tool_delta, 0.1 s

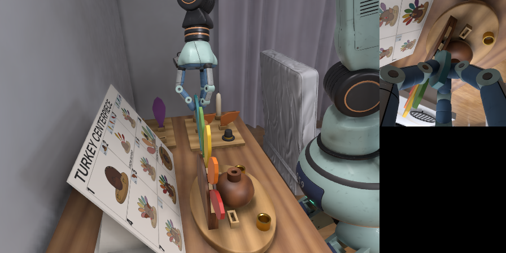R 7 247 573, -3 93 -37, 99 7 9, 3, tips 0 -12 146, 6 5 144, -6 6 144. Base. Camera 481, -3 47 88, 100 6 0

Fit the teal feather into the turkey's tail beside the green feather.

R499500505500499500497t500513494i491492493m510492493
